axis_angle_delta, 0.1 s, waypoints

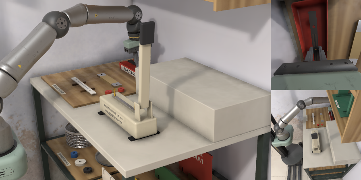R 722 207 56, 12 0 -99, -99 -1 -12, 19. Base. Camera -122 -1436 645, 41 84 -36, 89 -46 -4

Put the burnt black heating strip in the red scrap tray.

position: 0.3 0.1 -1.6; rotation: 0.65 -0.61 0.46 0.1; gripper: 0.9
base: 0.0 0.0 0.0
